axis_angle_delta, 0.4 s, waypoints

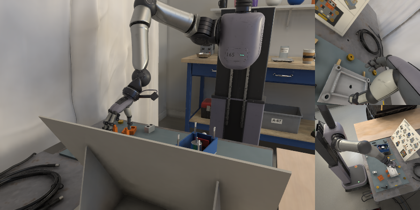R 508 -313 821, 7 -2 -100, 92 -39 7, 66, tips 13 1 104, 20 79 106, 5 79 105, -8 34 55. Base. Camera 1101 138 1146, -85 -43 -31, -45 89 0

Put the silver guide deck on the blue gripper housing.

position: 0.1 -1.5 -3.1; rotation: -0.06 -0.10 0.99 24.4; gripper: 6.5; thumb: 0.0 0.0 0.0; middle: 0.0 0.0 0.0; ring: 0.0 0.0 0.1
base: 0.0 0.0 0.0
